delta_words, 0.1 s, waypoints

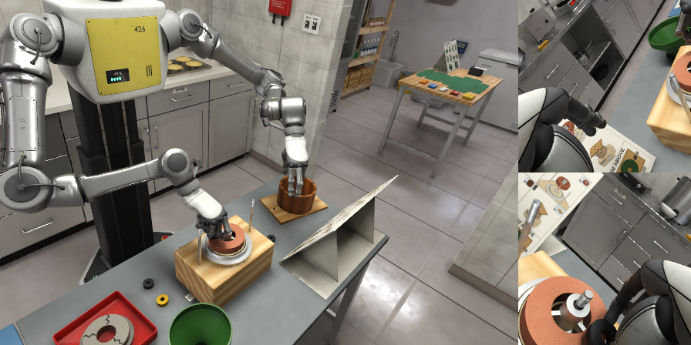R -64 676 673, 5 100 -3, 85 -5 -52, 16, tips 16 28 122, 18 73 123, 7 47 70, -11 45 61. L 154 601 857, 0 100 0, -20 0 98, 104, tips 9 10 133, 26 -113 135, 7 -113 135, -11 -43 72. Base. Camera 865, 6 56 83, 100 -10 0

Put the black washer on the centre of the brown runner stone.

R up 16 tipaway 0 close 15t500506498i501493498m500501498r500500501 L right 1 away 1 tipaway 0t500501500i500500500m500500500r500500500 B499500500
